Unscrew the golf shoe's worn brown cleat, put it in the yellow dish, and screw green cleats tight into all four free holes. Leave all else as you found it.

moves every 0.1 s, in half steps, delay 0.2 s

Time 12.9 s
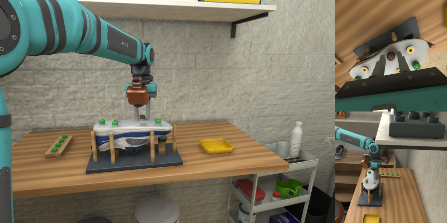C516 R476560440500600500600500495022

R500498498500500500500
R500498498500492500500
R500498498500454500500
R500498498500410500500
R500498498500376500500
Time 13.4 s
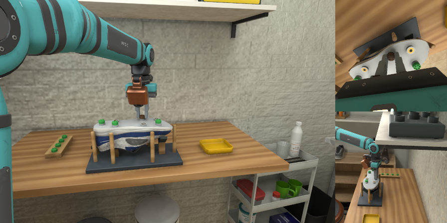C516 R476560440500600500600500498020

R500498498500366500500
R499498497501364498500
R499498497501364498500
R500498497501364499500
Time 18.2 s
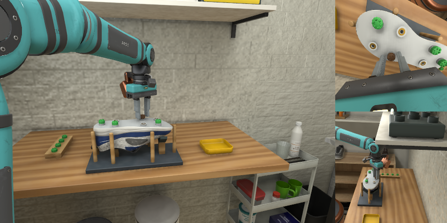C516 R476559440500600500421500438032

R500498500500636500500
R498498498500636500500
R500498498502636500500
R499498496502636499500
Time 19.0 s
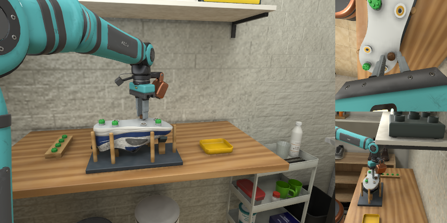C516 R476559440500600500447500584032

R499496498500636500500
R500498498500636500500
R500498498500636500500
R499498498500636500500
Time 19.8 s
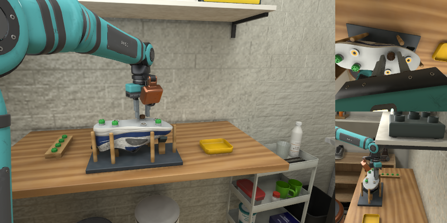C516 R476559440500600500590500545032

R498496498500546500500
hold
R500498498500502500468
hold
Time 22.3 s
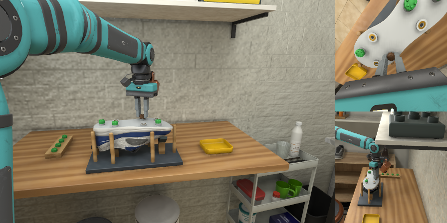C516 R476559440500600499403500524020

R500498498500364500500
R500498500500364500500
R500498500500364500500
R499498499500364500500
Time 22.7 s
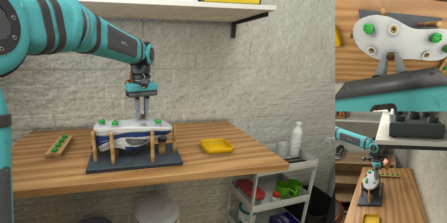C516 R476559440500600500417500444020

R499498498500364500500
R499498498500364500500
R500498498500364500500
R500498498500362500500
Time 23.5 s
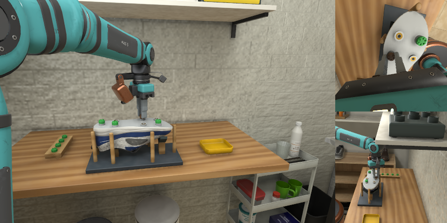C516 R475559440500600500565500424020

hold
hold
hold
R499500498502500499512
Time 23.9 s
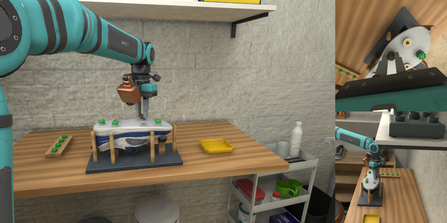C516 R475559440500600499589500455020

hold
hold
R499496498
R499496498500526500500
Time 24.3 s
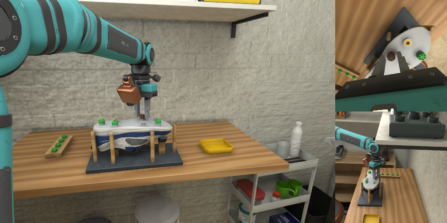C516 R476559440500600500590500455032

R499496498500570500500
R499498498500610500500
R499498498500630500500
R500498497500636500500
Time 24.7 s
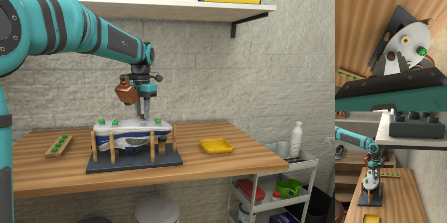C516 R476559440500600500570500428032

R499498497500636500500
R499496497500636500500
R498496498500636500500
R500496498502636500500
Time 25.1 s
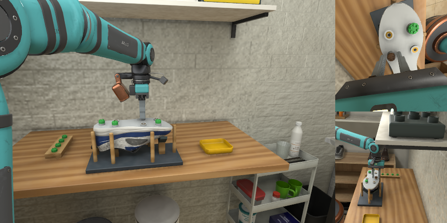C516 R476559440500600499494499400032

R499498498502636499500
R499498498502610499500
R499498498500566500500
hold
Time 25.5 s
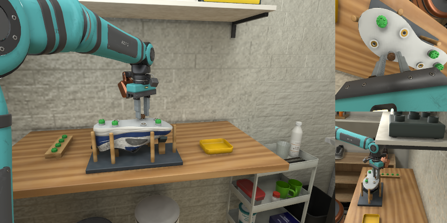C516 R476559440500600500424500436032

hold
R499498497500500500468
hold
hold
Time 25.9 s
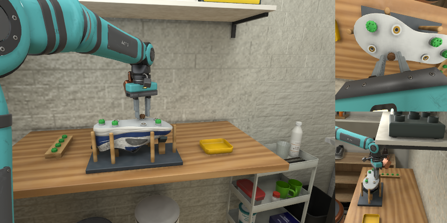C516 R476559440500600500417500445032

hold
R498498499500474500500
R498498499500430500500
R498498499500390500500
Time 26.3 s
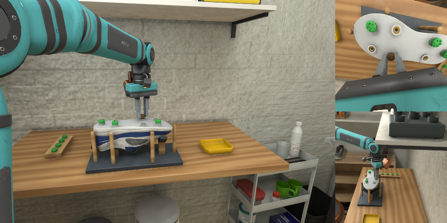C516 R476559440500600500419500442020

R499498499500370500500
R499498498500366500500
R499498498500366500500
R500498498500364500500
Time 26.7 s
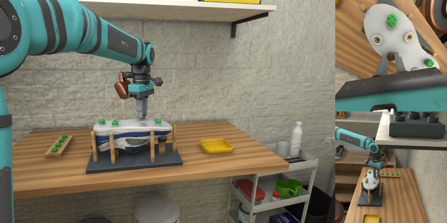C516 R476559440500600500477500403020

R500498498500364500500
R500496498500364500500
R499496497500364500500
R498492499500390500500
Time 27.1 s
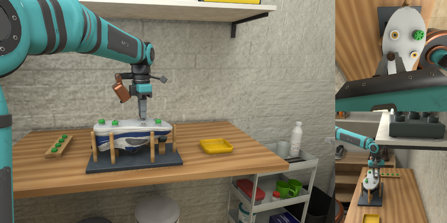C516 R476559440500600500548500412020

R499486499500434500500
R499486498
R499490498
hold
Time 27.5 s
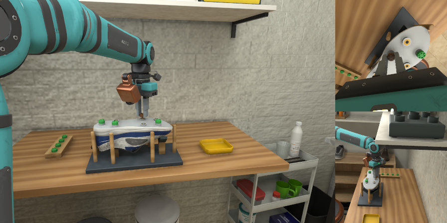C516 R476557440500600500589500455020

hold
hold
R501480497500506500500
R508462498500518500500
R535454502502544499500
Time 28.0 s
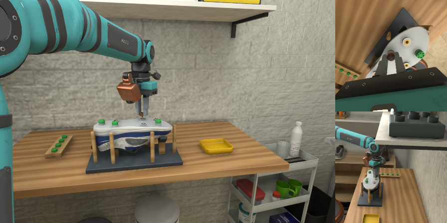C516 R476557440500600500589500454020

R568460508502572499500
R605480515500598500500
R626500519500616500500
R636526520500626500500
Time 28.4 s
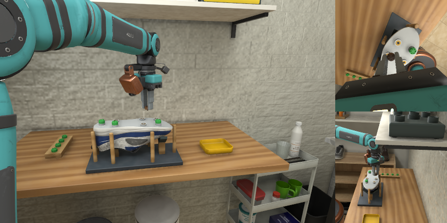C516 R483550441500600500572500430020

R634544516501630498500
R628558515501630498500
R623568516500630498500
R621574516500628498500
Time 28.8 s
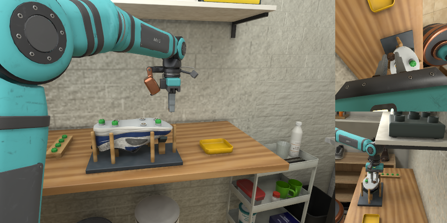C516 R509557445499600500493500400020

R621576516499628498500
R620576516499628498500
R618574517502628499500
R608568516501618498500
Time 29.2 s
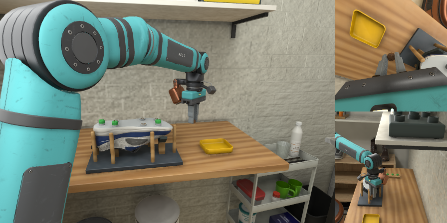C516 R529568448499600499431499428020

R596558513501604498500
R571544509501578498500
R548528506500552498500
R522512503500528498500
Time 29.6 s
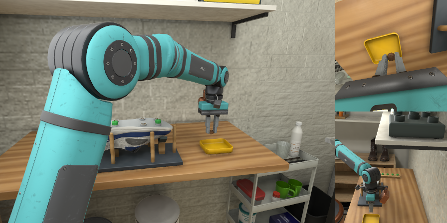C516 R548581451499600500401499490020

hold
hold
R498496498
hold
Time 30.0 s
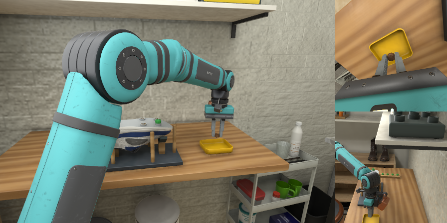C516 R552584452500600500400500508020

R498500498
R498516498
R496532498
R496544498
R498542498
R498536498
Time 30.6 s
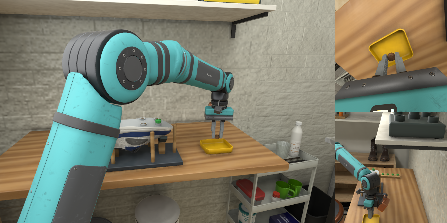C516 R552587452500600500400500508020

R498526498
R498518498
R498510498500500500510
R498504498500500500509
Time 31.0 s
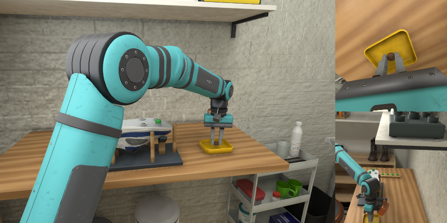C516 R552594451500600500400500507020

hold
hold
hold
hold
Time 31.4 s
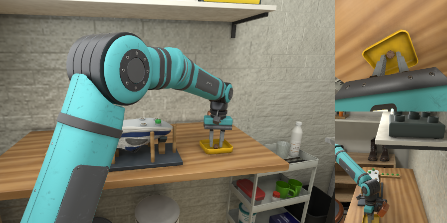C516 R552595451500600500400500507029

hold
hold
R498476498500500500503
R496450498
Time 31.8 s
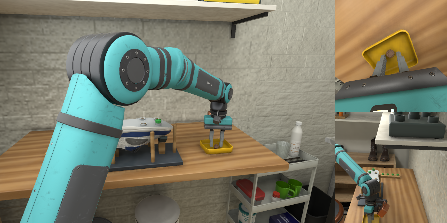C516 R552595451500600500400500507029

R478412496
R453390493
R421382490502498498500
R397390488
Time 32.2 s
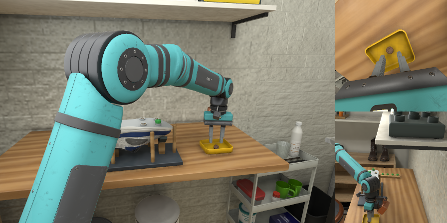C516 R551589451499600500400499508032

R383396487500496500500
R377400486
R377404486
R373410485500498500500
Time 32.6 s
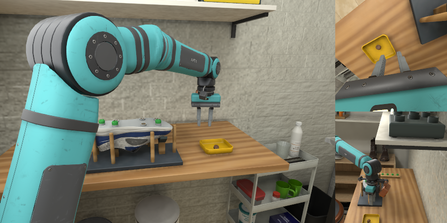C516 R533567449500600500400500506032

R365426483
R357446484500498500500
R349470483500498502500
R345486483500498502500
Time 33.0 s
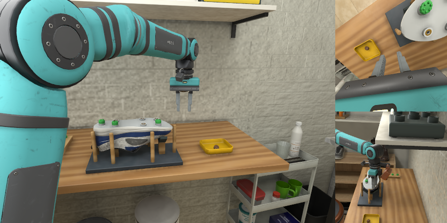C516 R510552447501600500400501505032

R343496481500498502500
R343498482
R345498482500496502500
R345498484
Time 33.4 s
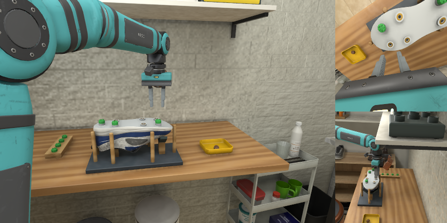C516 R483550444500600500400500504032

R345498483
R344498483500498500500
R344502483
R346510483500498502500
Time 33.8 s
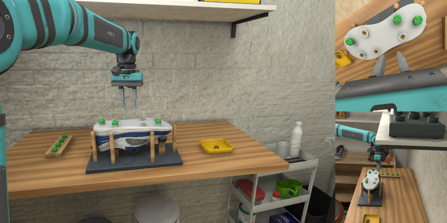C516 R459550442500600500400500502032

R352528484502498502500
R360552484
R368576485500498502500
R374590487
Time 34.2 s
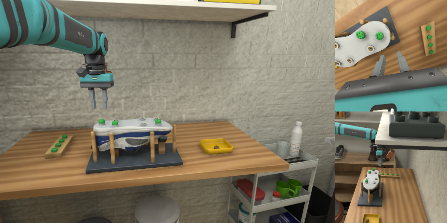C516 R429553438501600500400501501032

R378596488500498502500
R382596488500498502500
R390590488
R404582487500498502500
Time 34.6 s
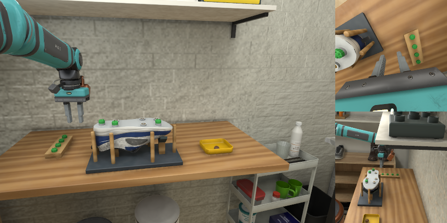C516 R409566437501600500400501500032

R426562491
R450542493
R474520496
hold
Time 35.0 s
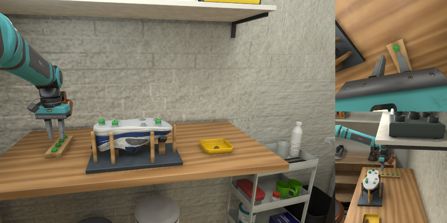C516 R391581435501600500400501498032

hold
hold
R502498500
hold
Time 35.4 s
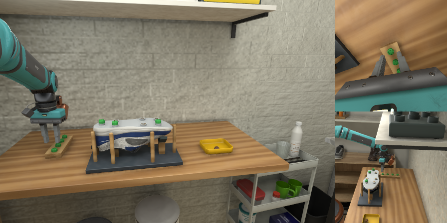C516 R388584434500600500400500498032

R502498500
R504498500
hold
hold
